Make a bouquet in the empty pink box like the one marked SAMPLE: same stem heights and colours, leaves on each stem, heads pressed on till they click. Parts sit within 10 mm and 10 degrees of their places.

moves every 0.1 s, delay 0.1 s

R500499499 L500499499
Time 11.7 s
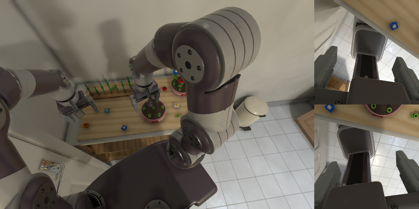C559 R488636332500600500586500552094e520533290 L423641319500600500586500551094e436541267

B502499495
B506495483
B512490467
B517486452
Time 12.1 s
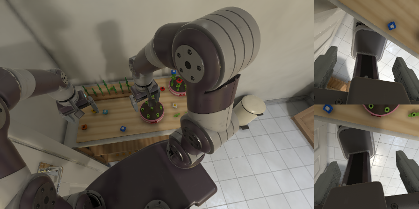C559 R488636332500600501586500552094e520533291 L423640320500600500586499551094e436541268

B521483441
B523480433
B524479431
B524480432
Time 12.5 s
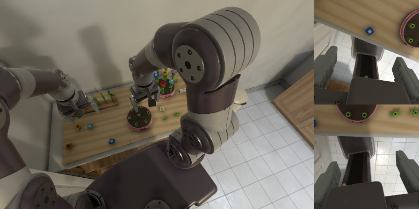C559 R488636331500600500586500552094e520533289 L423641319500600500586500551094e436541266

L502499498 B521482439
B517485451
B512489464
B507495480
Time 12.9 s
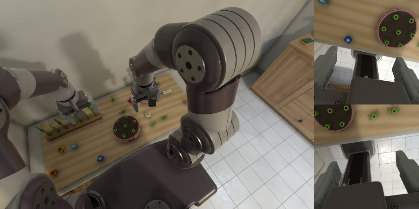C559 R488637331500600500586501552094e519533288 L423641319500600499586500551094e436541265

hold
hold
hold
hold
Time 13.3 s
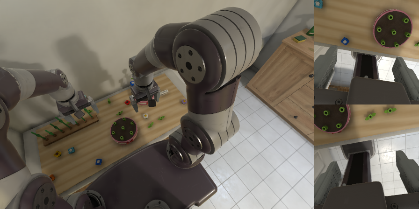C559 R488636332500600500586500552094e520533290 L423641320500600500586500551094e436541267

hold
hold
hold
hold
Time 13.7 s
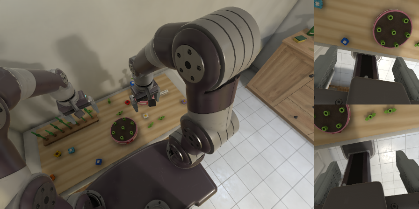C559 R488636332500600500586500552094e519533289 L423641319500600500586500551094e436541266

R502507501500505500460 L495502499500500500460
R505516504500510500460 L489507500500500500460
R507524507500515500460 L479514503500500500460
R508529509500518500471 L470519505500500500473
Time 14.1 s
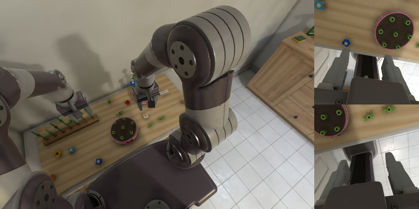C559 R490643334500600500592500540053e517535295 L418644320500600500586500551046e433543270

R508531509500519500500 L463524505
R508531509501519500500 L459527505
R508531509501519500500 L458527505
R509531509501519500500 L458526505501500501500
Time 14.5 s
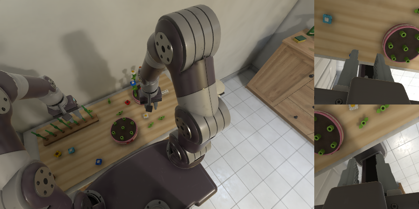C559 R493657338500600499599500513032e512540306 L402655323501600499586499551028e423551277

R510531509501520500500 L457527504
R509530509501519500500 L458527505
R509531509501519500500 L458527505
R509531509501520500500 L458526505
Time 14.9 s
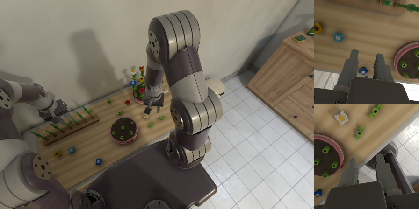C559 R497671342500600500599500483032e508548319 L383667326501600500586499551028e410563283

R508530509501519500500 L461524505
R509531509500519500500 L466522504
R510531509500520500500 L475516503
R509531509501519500500 L485509502
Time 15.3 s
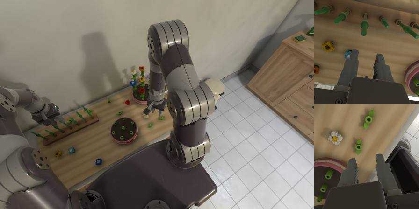C559 R501684346500600499589500455032e508559331 L369676328501600500586499551028e401574286

R509531508501519500500 L494503500
R509531509501519500500 L499500499
R509531509501519500500
R509531509501519500500
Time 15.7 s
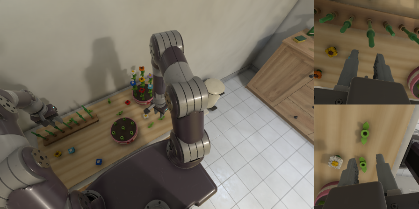C559 R504699351500600500573500432032e508572341 L367678328500600500586500551028e400576286

R509530508500519500500
R508528507500517500500
R505520505501512500500
R502511502
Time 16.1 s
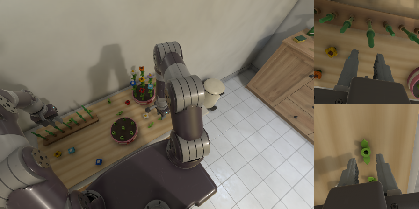C559 R507710354500600500555500416032e510584346 L367678328500600500586500551028e400576286

R501505500501502500500
hold
hold
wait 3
R500498498 L501498499
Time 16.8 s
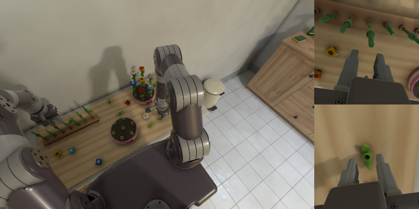C559 R507712354500600500553500415032e510585346 L367678328500600500586500551028e400576286

hold
hold
hold
L498502504
L495506509
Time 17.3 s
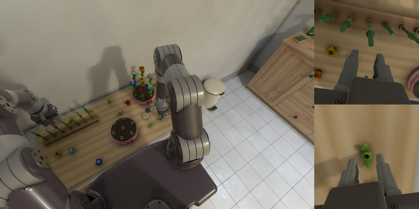C559 R507712354500600500553500415032e510585346 L367677329500600500586500551028e400576287

L494509511
L493510512
L494509510
L496507507
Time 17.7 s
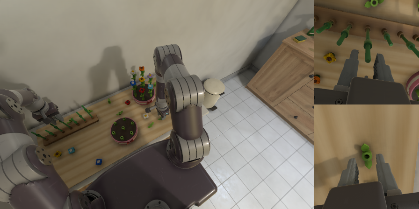C559 R507712354500600500553500415032e510585346 L365682334501600500586500551028e398584290

L498504504
L499501502
L500500500
hold
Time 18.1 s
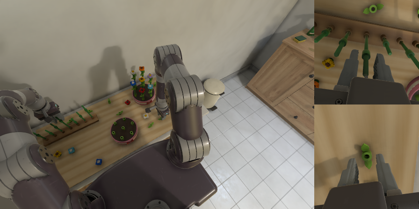C559 R507712354500600500553500415032e510585346 L363684336500600500586500551028e398586291

L500499499501500500472
hold
hold
hold
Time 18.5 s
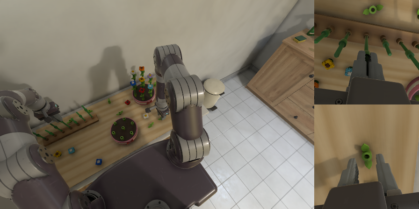C559 R507712354500600500553500415032e510585346 L363684336501600501586499551007e398586291

L501498499
L501493499
L501486499
L502482499
L505481498
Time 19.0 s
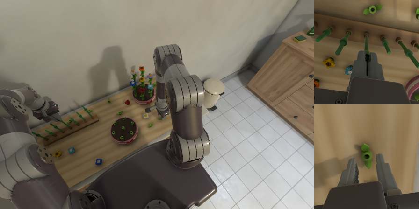C559 R507712354500600500553500415032e510585346 L364680336500600501586499551007e399582290

L516483496
L529487493
L542490491
L550491489499500500500
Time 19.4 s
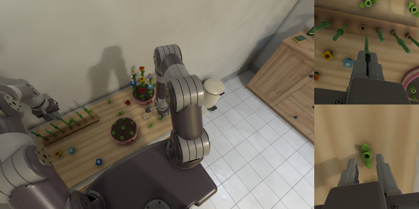C559 R507712354500600500553500415032e510585346 L372674334500600501586500551007e405572288

L554492489
L555493491
L554494494
L554494497
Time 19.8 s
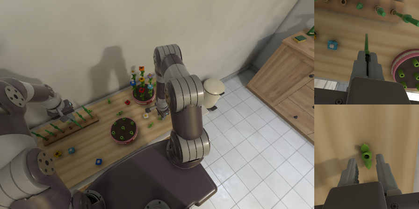C559 R507712354500600500553500415032e510585346 L395671330499600500586501551007e418562287

L555494502
L554493508
L552493513
L551493517
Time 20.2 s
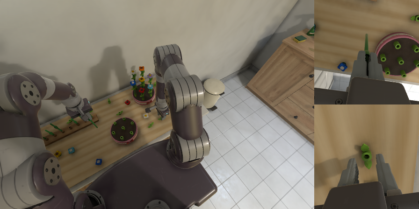C559 R507712354500600500553500415032e510585346 L417668332499600500586501551007e431559288

L544494517
L535497514
L522500509
R500499499 L511502504
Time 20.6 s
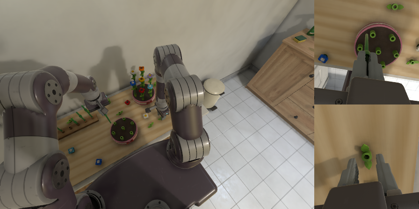C559 R507712354500600500553500415032e509585346 L434667338499600500586501551007e439560290

hold
hold
hold
hold
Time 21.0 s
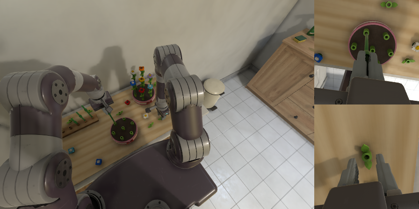C559 R507712354500600500553500415032e510585346 L436667339500600500586500551007e439560291

hold
hold
L499499498
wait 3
L499503498
L499507498
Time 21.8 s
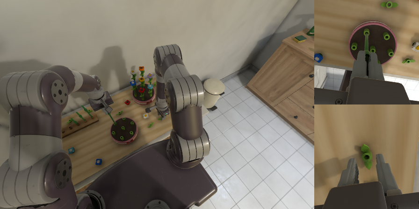C559 R507712354500600500553500415032e510585346 L436667339500600500586500551007e439560291

L500508498
L500507498
L500507498
L500508499
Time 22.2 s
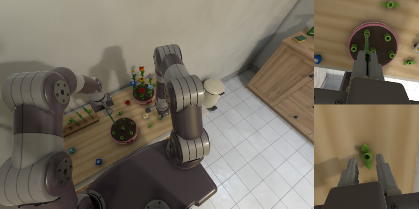C559 R507712354500600500553500415032e510585346 L436671338500600500586500551007e439562292

L500510499
L499511498
L499510498
L500508499501500500500
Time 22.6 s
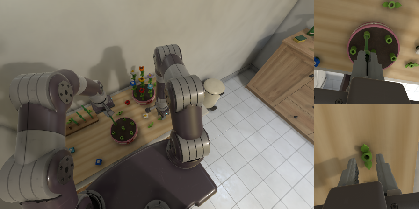C559 R507712354500600500553500415032e510585346 L436676338500600500586500551007e439565294

L500504499
hold
hold
hold
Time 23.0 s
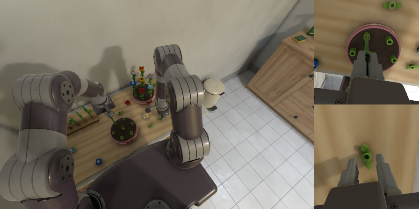C559 R507712354500600500553500415032e509585346 L436677339500600500586500551007e438566295

L500502499500500500513
hold
hold
L499499499
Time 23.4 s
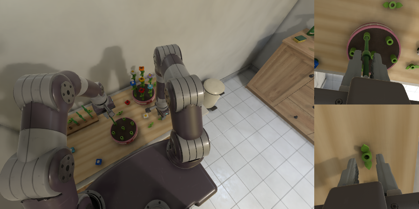C559 R507712354500600500553500415032e510585346 L436678339500600500586500551020e439566295

R500499498 L499494498
L500487498
L499476499
L496462499
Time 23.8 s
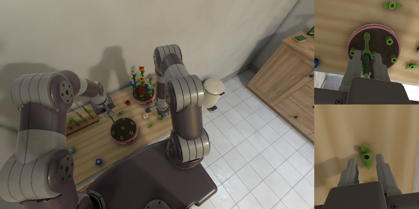C559 R507712354500600500553500415032e510585346 L436674338500600500586500551020e439563293

L488458499
L479465499
L467481500
L456500501
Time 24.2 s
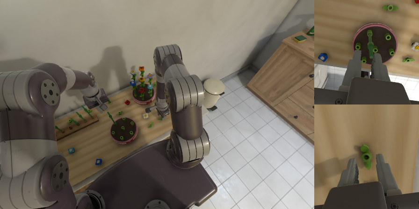C559 R507712354500600500553500415032e509585346 L429659339500600501586500551020e435556287

L451515501500500500508
L451525501
L453530501
L454533500
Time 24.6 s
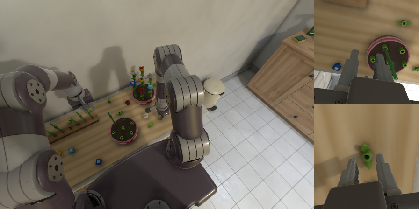C559 R507712354500600500553500415032e510585346 L409666340501600500586499551028e423565291

L456534500
L460535500
L470530500
L482523500
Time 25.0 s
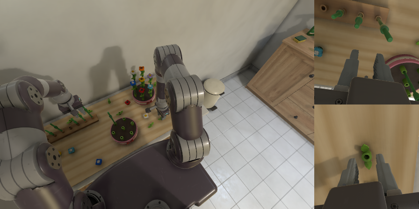C559 R507712354500600500553500415032e510585346 L391681341501600500586499551028e412578295

L492514499
hold
hold
hold
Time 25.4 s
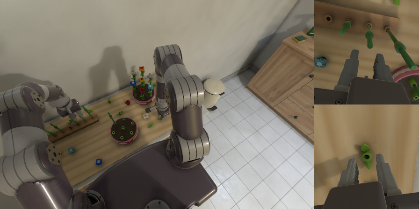C559 R507712354500600500553500415032e510585346 L388686341500600501586499551028e411581296

hold
hold
L498504503
L495509507
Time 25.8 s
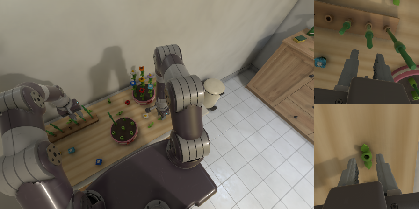C559 R507712354500600500553500415032e510585346 L387687342500600501586500551028e410582296

L493511510
L493511511
L494509509
L495507507
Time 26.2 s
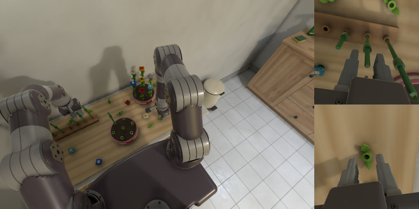C559 R507712354500600500553500415032e510585346 L385691346500600500586500551028e409590299

L497504504
L499502502
hold
hold
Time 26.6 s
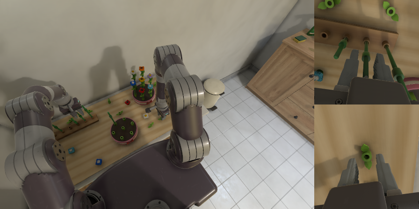C559 R507712354500600500553500415032e510585346 L384693348500600500586500551028e408592299

L500499499500500500472
hold
hold
hold
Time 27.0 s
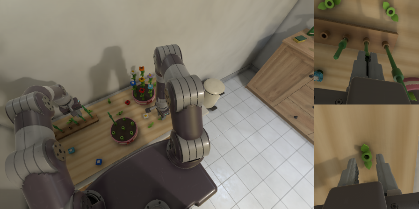C559 R507712354500600500553500415032e510585346 L384693348500600500586500551007e408592300

L501498498
L501493498
L500487499
L500482499
L503481497
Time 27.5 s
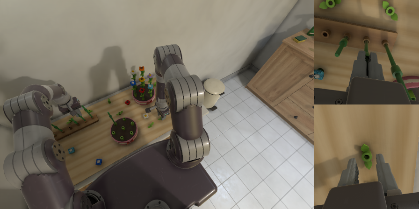C559 R507712354500600500553500415032e510585346 L384689348500600501586500551007e409589299

L512483493
L523486488
L534487482
L543487478
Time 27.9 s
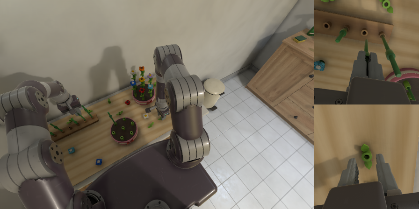C559 R507712354500600500553500415032e510585346 L391683344500600501586500551007e414578296

L546488477
L547489476
L548490477
L548491479
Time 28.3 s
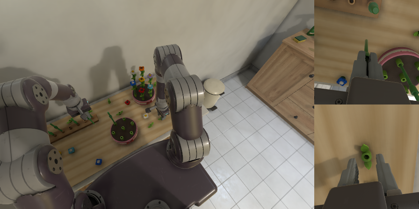C559 R507712354500600500553500415032e510585346 L410678335499600501586500551007e425566292

L549492482
L550493486
L551494493
L550496500
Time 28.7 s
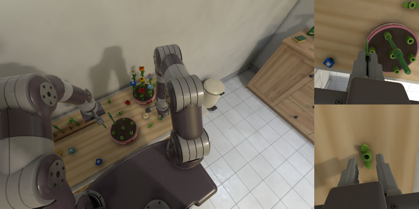C559 R507712354500600500553500415032e510585346 L431675328499600501586500551007e438560289

L545499505
L535501507
L522503506
L510504502
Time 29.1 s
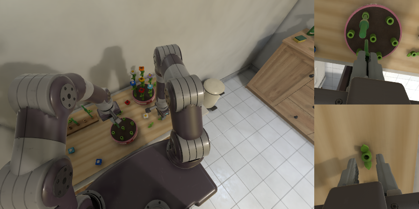C559 R507712354500600500553500415032e509585346 L447675330499600500586500551007e446561290

L503502500
hold
hold
L500503500
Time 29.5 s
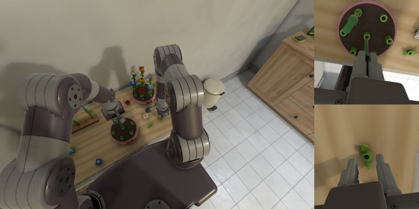C559 R507712354500600500553500415032e510585346 L449676331500600500586500551007e447562291

L500508501
L499509501
L499507500
L500506499
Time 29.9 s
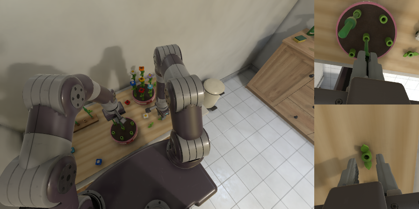C559 R507712354500600500553500415032e510585346 L449679331500600500586500551007e447565293

L500508498
L500510498
L500511499
L500510499
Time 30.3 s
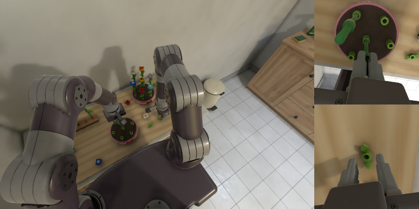C559 R507712354500600500553500415032e510585346 L449683331500600500586500551007e447568295

L500508499
L500504499
hold
hold
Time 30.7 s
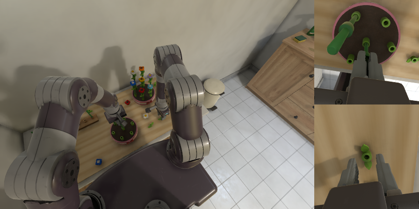C559 R507712354500600500553500415032e510585346 L449686331500600500586500551007e447569296

L500500499500500500513
hold
hold
hold
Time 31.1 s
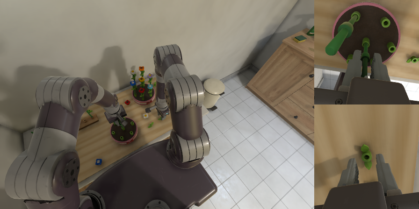C559 R507712354500600500553500415032e510585346 L449686331500600500586500551020e447569296

L499495498
L499488498
L499476498
L497462497
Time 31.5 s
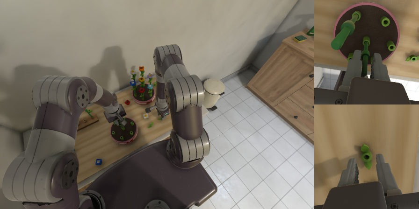C559 R507712354500600500553500415032e510585346 L449681331500600500586500551020e447566293

L490458493
L480463489
L470475485
L461491484500500500500
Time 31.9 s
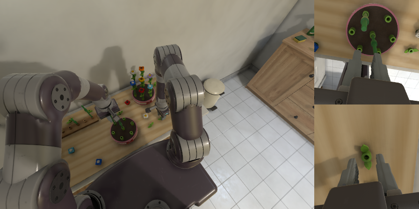C559 R507712354500600500553500415032e509585346 L441666328500600501586500551020e442555284

L454506488500500500508
L449515494
L448520500
L449523504
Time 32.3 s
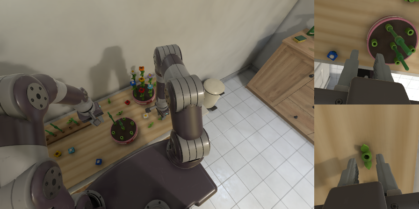C559 R507712354500600500553500415032e510585346 L421672325501600501586499551028e430558285

L449524506
L450525507
L451526509
L450526510
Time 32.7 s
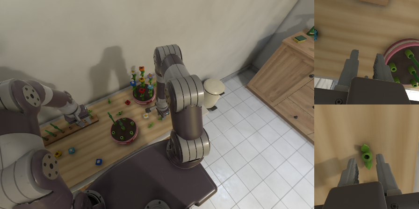C559 R507712354500600500553500415032e510585346 L400682329501600500586499551028e417570291

L451526510
L455525509
L463520507
L475513505
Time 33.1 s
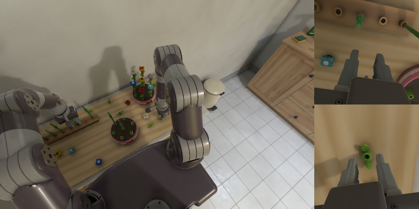C559 R507712354500600500553500415032e510585346 L381692334501600500586499551028e405584293

L487507502
L495502501
L499500499
L500500499
